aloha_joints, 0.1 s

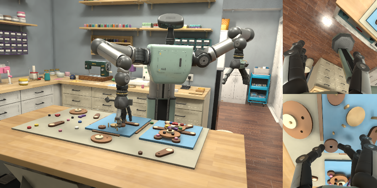R joints 107 51 -120 91 -73 10 -27, 558 -365 931, 1 1 -100, -91 41 -1, 33, tips 0 -23 145, 23 83 142, 0 28 146, -23 83 143. L joints 167 60 -145 130 -84 34 -125, 372 350 1134, 0 0 -100, 0 -100 0, 126, tips 0 76 145, 23 -74 147, 0 -74 147, -23 -74 147. Torso joints 744. Base. Camera 1744 -443 1324, -97 14 -19, 14 99 4
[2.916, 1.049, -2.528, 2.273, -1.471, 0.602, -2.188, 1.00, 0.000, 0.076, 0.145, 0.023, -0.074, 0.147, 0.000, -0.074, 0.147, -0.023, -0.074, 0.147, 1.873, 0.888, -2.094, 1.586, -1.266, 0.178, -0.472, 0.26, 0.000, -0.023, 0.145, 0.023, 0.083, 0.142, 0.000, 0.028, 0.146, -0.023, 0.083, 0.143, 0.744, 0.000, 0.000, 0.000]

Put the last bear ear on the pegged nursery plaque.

[2.913, 1.048, -2.529, 2.270, -1.469, 0.601, -2.189, 1.00, 0.000, 0.076, 0.145, 0.023, -0.074, 0.147, 0.000, -0.074, 0.147, -0.023, -0.074, 0.147, 1.861, 0.960, -2.080, 1.639, -1.280, 0.143, -0.310, 0.14, 0.000, -0.006, 0.139, 0.023, 0.079, 0.145, 0.000, 0.004, 0.139, -0.023, 0.079, 0.145, 0.744, 0.000, 0.000, 0.000]
